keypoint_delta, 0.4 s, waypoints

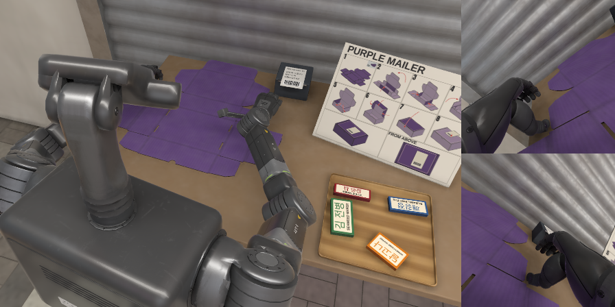R 115 839 957, 16 87 47, 30 -50 81, 55, tips 15 12 124, 21 82 125, 4 82 125, -12 83 122, -28 85 109. L -264 839 1099, 17 87 47, -30 50 -81, 55, tips 15 -12 124, 21 -82 125, 4 -83 125, -12 -83 122, -28 -85 109. Base. Camera 1651, 0 74 68, 100 -1 0

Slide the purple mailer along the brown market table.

R497503496499502498501497505t500498500i500500500m500500500r500500500l500499500 L499501494498502496500498503t500502501i500501500m500500500r500500500l500500500 B500500500
